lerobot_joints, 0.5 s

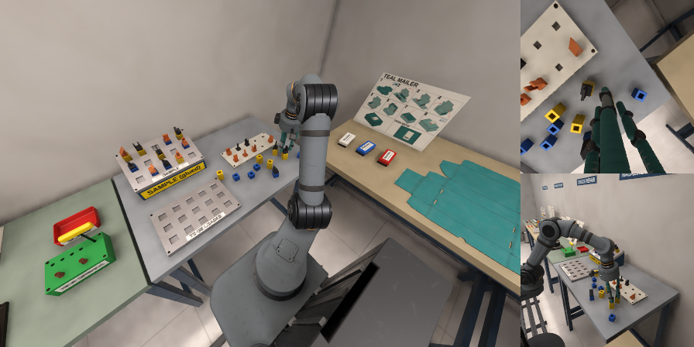R joints 73 -34 27 89 -15 65 -61, 447 -415 74, 14 -7 -99, 5 -100 7, 37. Torso joints 702. Base. Camera 0 119 653, 51 -42 -75, -64 -77 0
{"j1.pos": 73.4, "j2.pos": -34.5, "j3.pos": 27.5, "j4.pos": 88.9, "j5.pos": -15.3, "j6.pos": 64.6, "j7.pos": -60.8, "grip.pos": 29, "t1.pos": 701.8, "forward.pos": 0.0, "left.pos": 0.0, "turn_left.pos": 0.0}

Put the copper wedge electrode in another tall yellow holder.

{"j1.pos": 64.8, "j2.pos": -26.1, "j3.pos": 33.8, "j4.pos": 64.1, "j5.pos": -22.9, "j6.pos": 88.4, "j7.pos": -78.5, "grip.pos": 29, "t1.pos": 701.7, "forward.pos": 0.0, "left.pos": 0.0, "turn_left.pos": 0.0}
